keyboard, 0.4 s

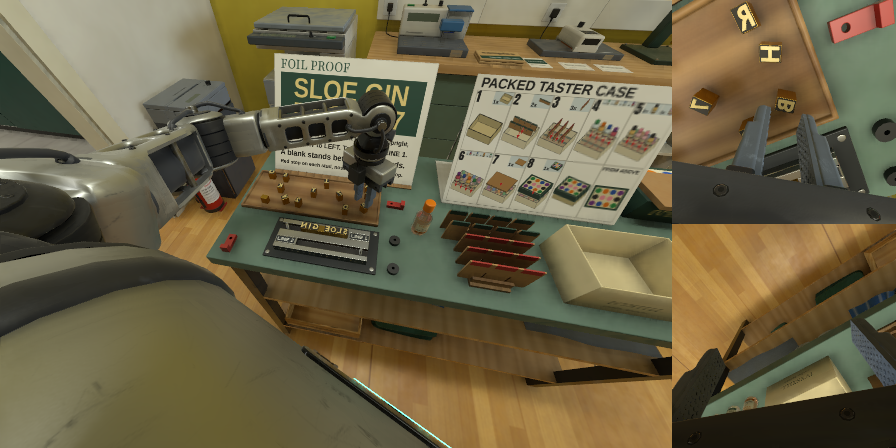R 418 197 -43, 0 100 0, -85 0 52, 110. L 68 398 390, 0 100 0, 66 0 -75, 25. Base. Head 31 52. Camera 453, 0 79 62, 100 0 0

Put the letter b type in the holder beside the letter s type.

L> d1 q1
